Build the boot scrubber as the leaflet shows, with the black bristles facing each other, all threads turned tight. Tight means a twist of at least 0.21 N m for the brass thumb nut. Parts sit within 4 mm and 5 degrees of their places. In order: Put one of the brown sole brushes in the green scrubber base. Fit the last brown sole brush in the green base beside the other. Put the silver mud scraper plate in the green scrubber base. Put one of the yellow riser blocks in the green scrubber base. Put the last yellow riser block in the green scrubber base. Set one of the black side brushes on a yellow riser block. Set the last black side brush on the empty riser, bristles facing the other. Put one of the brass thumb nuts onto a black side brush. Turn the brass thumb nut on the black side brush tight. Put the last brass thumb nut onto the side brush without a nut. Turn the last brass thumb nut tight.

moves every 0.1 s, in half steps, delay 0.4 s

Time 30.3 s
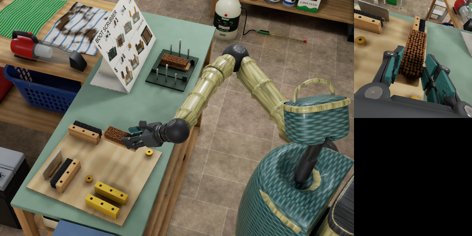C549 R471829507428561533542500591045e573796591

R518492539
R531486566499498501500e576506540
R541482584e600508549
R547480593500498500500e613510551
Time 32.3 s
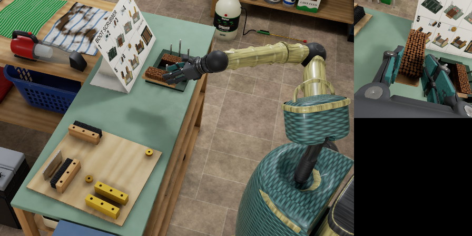C549 R509816586425560528535500594045e661804610

R545500594e555518484
R545510583501498501500
R542520566
R536542538
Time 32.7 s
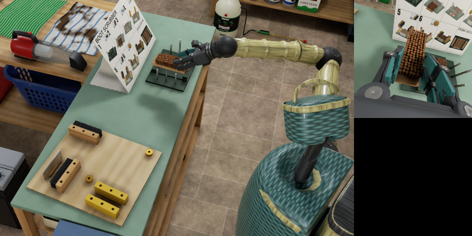C549 R521815610424560526533500594045e681807605

R530558512
R527566495
R524562490
R518550493
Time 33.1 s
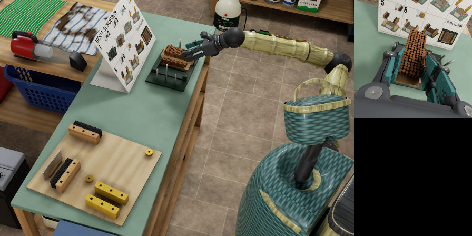C549 R530820624424560525532500595045e691810601

R511532494
R506516494
hold
hold
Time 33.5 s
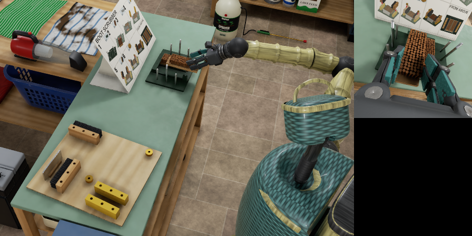C549 R535833624424559526532500595045e697813598

hold
R499506501499500499500
R499514501
R500522500
R501528499
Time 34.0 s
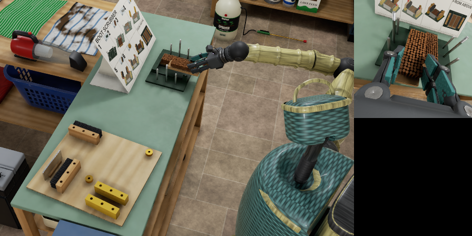C549 R536835623424560526532500595045e698813598

R500526497
R499520496
R499516499
R500512500
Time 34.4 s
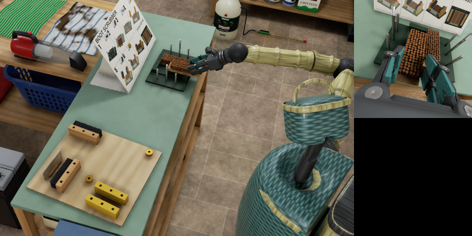C549 R536840623424560525532501595045e698814598

R500512500
R500512497
hold
hold
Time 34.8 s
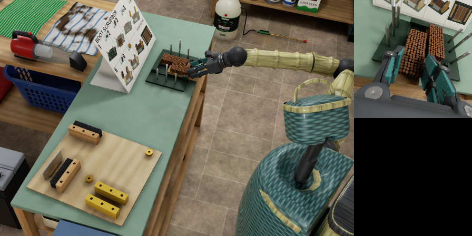C549 R536844623424560525532501595045e699814598

hold
R497502500499498496500
R496496501497498494500
R494494503
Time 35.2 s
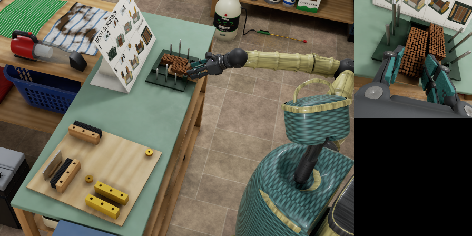C549 R536845623424559526532500595045e699814598

R496492501499498499500
R499492499
R499494499500500500500
hold
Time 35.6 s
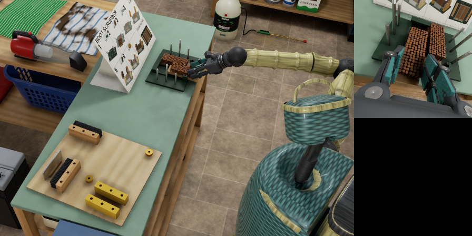C549 R535844623425561525531500595045e698814598

hold
hold
hold
R500498497
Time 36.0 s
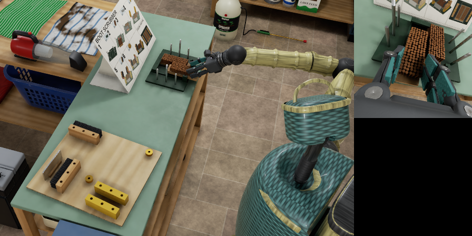C549 R535843624425562524531501595045e697814599

hold
R500496497
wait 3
R500500497500500497500
R501500496497500494500
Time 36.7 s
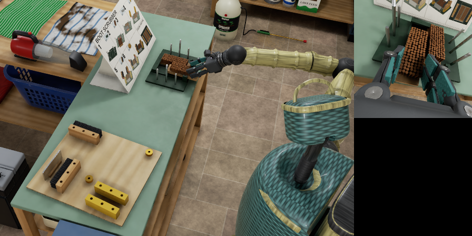C549 R535843623425562524531501595045e697814598

R500504497
R499508499
R499512499
R499510499
hold
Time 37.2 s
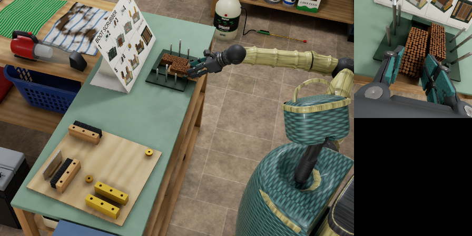C549 R535843623427564523531501595045e697813599

R501500499
hold
hold
R499500499500500500516
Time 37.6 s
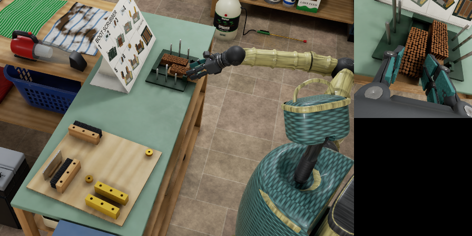C549 R535846623427564523531501595045e697814599

hold
hold
hold
R501500499
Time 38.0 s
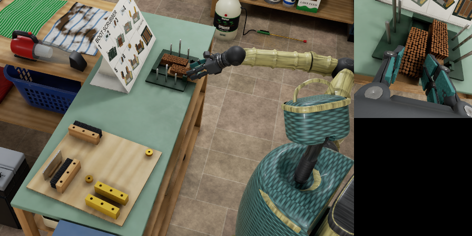C549 R535846623427564523531501595045e697814599

R514502494503500506500
R528504488504500510500
R544506484506500517500
R548508482507500518500
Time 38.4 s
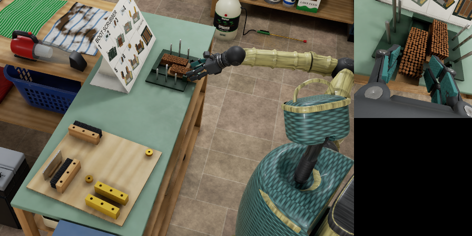C549 R535846623427564523531501595061e697814599

R541508487506502514500
R527506490503500511460
R511506494502500507460
R504506499501500501460
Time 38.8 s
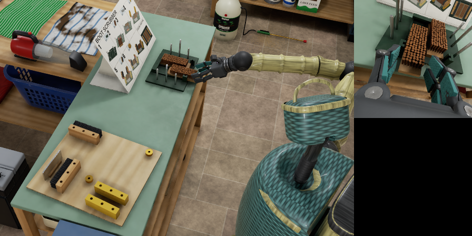C549 R544847620420555526531500595061e709815592

R500504500500500500479
hold
R490498502
R479498505
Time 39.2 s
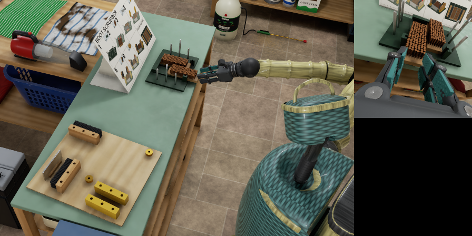C549 R547848619418550527532500595023e714816589

R470500508
R468500510
R461500512
R455500512
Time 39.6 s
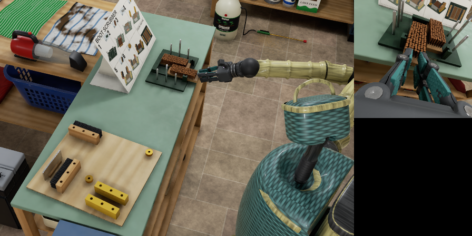C549 R546849620418550527532501595015e713816590

R455500512
R459498513
R469498509
R479498505
